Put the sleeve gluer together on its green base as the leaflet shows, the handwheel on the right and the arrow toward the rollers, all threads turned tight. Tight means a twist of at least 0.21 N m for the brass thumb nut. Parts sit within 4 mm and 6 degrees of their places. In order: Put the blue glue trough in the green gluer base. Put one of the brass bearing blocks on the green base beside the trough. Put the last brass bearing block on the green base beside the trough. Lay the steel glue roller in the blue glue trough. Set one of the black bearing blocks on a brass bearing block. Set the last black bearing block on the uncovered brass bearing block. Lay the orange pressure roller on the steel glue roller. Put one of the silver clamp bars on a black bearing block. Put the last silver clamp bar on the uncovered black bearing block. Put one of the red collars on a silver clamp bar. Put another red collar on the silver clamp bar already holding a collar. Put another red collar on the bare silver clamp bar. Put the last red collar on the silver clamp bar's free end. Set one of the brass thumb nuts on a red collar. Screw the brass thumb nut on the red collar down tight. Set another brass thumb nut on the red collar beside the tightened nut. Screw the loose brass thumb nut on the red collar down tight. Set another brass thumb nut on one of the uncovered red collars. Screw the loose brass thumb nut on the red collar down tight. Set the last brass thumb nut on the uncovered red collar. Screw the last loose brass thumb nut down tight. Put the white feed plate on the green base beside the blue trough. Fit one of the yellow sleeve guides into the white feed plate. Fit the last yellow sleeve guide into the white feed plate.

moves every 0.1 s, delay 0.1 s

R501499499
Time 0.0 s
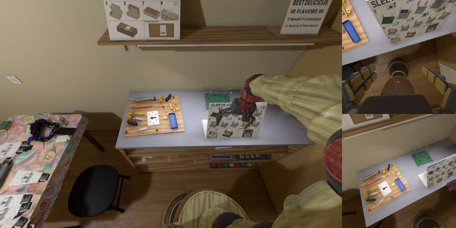C553 R584648345500600499597500478132e557530255

B502500500
B507500500
R500498499 B514499500
B521499501
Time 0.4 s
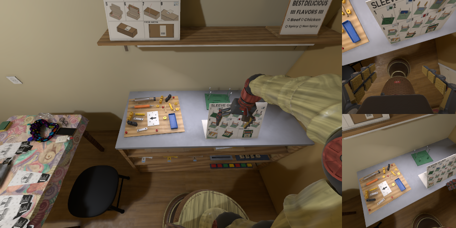C553 R584647345500600499597500478132e557531256

B528499501
B533499501
B538498500
B541498501
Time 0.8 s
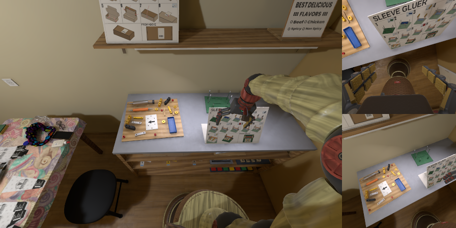C553 R584648346500600499597500478132e557531254

B543498501
B544498501
B544498501
B542498501
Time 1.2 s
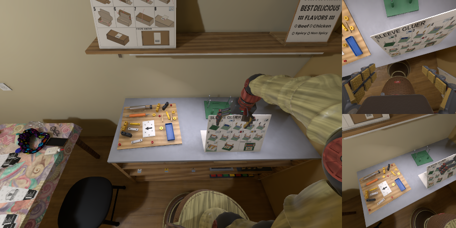C553 R584648345500600499597500478132e557531253

B539499501
B535499500
B530499500
B524499500
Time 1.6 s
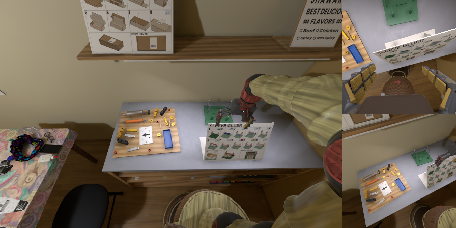C553 R584648344500600499597500478132e556530252

B517499501
B510499501
hold
hold
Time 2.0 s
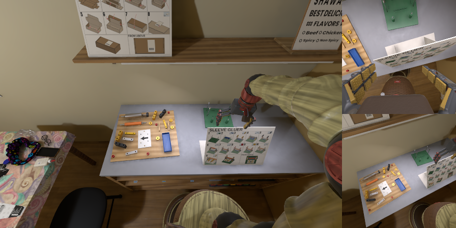C553 R584648344500600499597500478132e557530253

hold
hold
hold
hold
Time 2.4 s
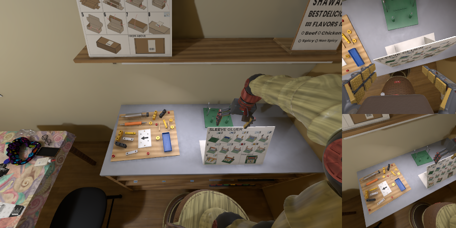C553 R584647345500600499597500478132e557530255

hold
hold
hold
hold
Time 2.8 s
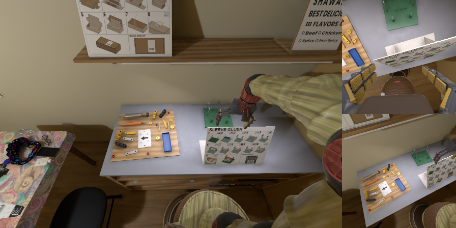C553 R584647345500600499597500478132e557530255

R501498498
R501497497
hold
hold
hold
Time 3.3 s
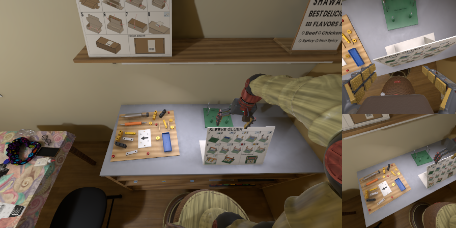C553 R584647344500600499597500478132e557530254

hold
R489499501500499500460
R475499503500498500460
R459499505500497500460
